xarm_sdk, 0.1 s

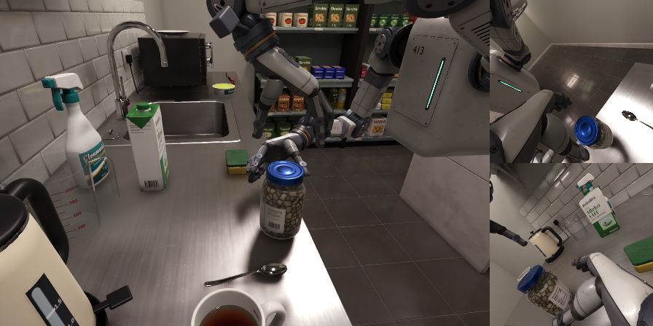R 422 59 987, 14 96 -25, 99 -15 0, 96, tips 16 -12 123, 21 106 124, 4 106 125, -13 107 122, -27 101 104. L 436 157 1117, 1 0 -100, 94 -34 1, 90, tips 15 6 124, 21 -99 126, 4 -99 126, -12 -100 122, -28 -99 105. Camera 561 574 1295, -11 -87 -48, -99 11 1
right.set_servo_cartesian([421.9, 58.5, 987.2, -179.4, -75.3, 81.1])
right.set_gripper_position(850)
right.move_thumb(15.5, -12.1, 122.8)
right.move_index(21.1, 105.8, 124.2)
right.move_middle(3.8, 106.2, 125.3)
right.move_ring(-12.5, 107.2, 121.8)
right.move_little(-27.3, 101.0, 104.1)
left.set_servo_cartesian([436.1, 156.6, 1117.2, 179.3, 0.0, 70.1])
left.set_gripper_position(801)
left.move_thumb(15.3, 6.1, 124.4)
left.move_index(20.8, -99.4, 125.5)
left.move_middle(3.8, -99.2, 125.5)
left.move_ring(-12.5, -99.8, 121.5)
left.move_little(-27.6, -99.2, 104.7)

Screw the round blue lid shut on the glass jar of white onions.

right.set_servo_cartesian([421.2, 51.8, 988.2, -179.5, -75.3, 81.2])
right.move_thumb(15.6, -12.9, 122.9)
right.move_index(21.1, 105.8, 124.3)
right.move_middle(3.8, 106.0, 125.4)
right.move_little(-28.1, 104.3, 102.0)
left.set_servo_cartesian([436.4, 156.6, 1120.8, 179.3, 0.0, 70.1])
left.set_gripper_position(805)
left.move_thumb(15.2, 6.2, 124.3)
left.move_index(20.2, -99.5, 125.5)
left.move_middle(3.8, -99.7, 125.8)
left.move_ring(-12.5, -99.6, 121.6)
left.move_little(-27.4, -98.9, 105.0)
